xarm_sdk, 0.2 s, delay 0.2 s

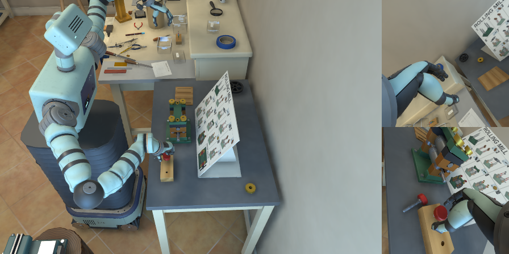R 449 -169 64, -2 -2 -100, 76 65 -3, 33, tips 13 8 105, 13 70 105, 5 37 62. L 397 392 383, 0 0 -100, -98 -18 0, 48, tips 13 -9 104, 17 -69 106, 4 -70 105. Base. Camera 585 -910 1113, -3 66 -75, 100 4 0
right.set_servo_cartesian([448.6, -169.4, 64.1, -178.4, 0.2, 130.4])
right.set_gripper_position(346)
right.move_thumb(12.6, 8.2, 104.5)
right.move_index(12.8, 70.5, 105.4)
right.move_middle(5.5, 36.7, 62.3)
left.set_servo_cartesian([396.9, 392.4, 382.7, 180.0, 0.3, -79.7])
left.set_gripper_position(510)
left.move_thumb(12.7, -8.6, 104.4)
left.move_index(17.3, -69.4, 105.6)
left.move_middle(3.7, -69.8, 105.2)
base.move(0.0, 0.0, 0.0)

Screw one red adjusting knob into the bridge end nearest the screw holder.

right.set_gripper_position(231)
right.move_thumb(12.7, 15.6, 104.5)
right.move_index(12.9, 62.3, 105.4)
right.move_middle(5.5, 36.7, 62.4)
left.set_servo_cartesian([396.9, 392.3, 382.8, 179.9, 0.3, -79.7])
left.set_gripper_position(511)
left.move_thumb(12.8, -8.7, 104.4)
left.move_middle(3.7, -69.9, 105.2)
base.move(0.1, -0.1, 0.0)
